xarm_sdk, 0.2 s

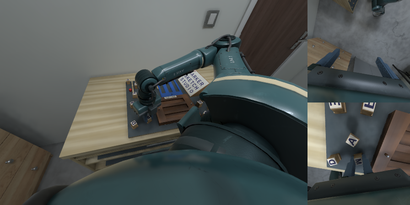R 303 -247 34, 1 -1 -100, -15 -99 0, 21. L 349 431 147, 1 -1 -100, -95 30 -1, 110. Base. Head -46 46. Camera 85 -58 435, 48 -50 -72, -72 -69 0
right.set_servo_cartesian([302.7, -247.5, 33.8, 179.8, -0.8, -8.6])
right.set_gripper_position(160)
left.set_servo_cartesian([348.8, 430.9, 147.2, -179.1, -0.1, -107.4])
left.set_gripper_position(850)
base.move(0.0, 0.0, 0.0)
head.move(-46.2, 45.7)

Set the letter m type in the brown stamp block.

right.set_servo_cartesian([302.7, -247.5, 39.8, 179.8, -0.8, -8.3])
right.set_gripper_position(1)
base.move(-0.1, -0.1, 0.0)
head.move(-46.1, 45.7)
